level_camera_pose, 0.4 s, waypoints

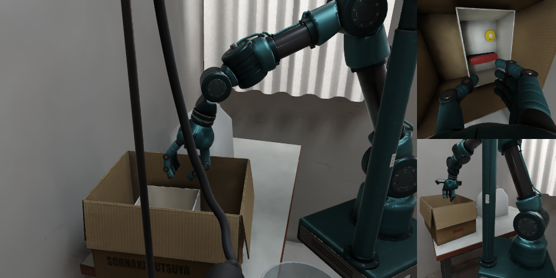R -70 445 819, -34 94 -2, -93 -34 18, 31, tips 0 -25 144, 35 23 147, 12 23 147, -12 24 147, -35 24 147. Camera 694, 0 40 92, 100 1 0
R483611455466594498407466518031t500500500i500500500m500500500r500500500l500500500

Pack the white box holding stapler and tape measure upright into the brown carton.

R476593456466594498407467518042t500492500i500507500m500507500r500506500l500507500
